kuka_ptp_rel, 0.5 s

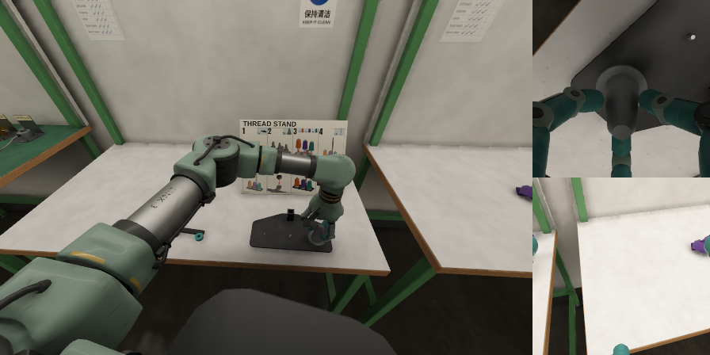R joints 53 108 -47 133 -145 40 -6, 461 -472 356, 94 -3 -34, -20 -86 -47, 142, tips 0 -82 147, 71 41 147, -71 41 147. L joints 87 4 -99 80 118 -96 15, 504 -49 63, 0 0 -100, 1 100 0, 35, tips 0 26 146, 22 -13 146, -22 -13 147. Torso joints 307. Base. Head 15 40. Camera 107 19 591, 73 20 -65, 26 -97 0

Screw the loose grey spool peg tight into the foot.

R: PTP_REL {A1 -0.02, A2 0.01, A3 0.08, A4 0.00, A5 0.08, A6 0.03, A7 -0.06}
L: PTP_REL {A1 5.59, A2 -1.56, A3 -8.94, A4 0.05, A5 3.52, A6 9.50, A7 53.13}
L: GRIP(35.3)
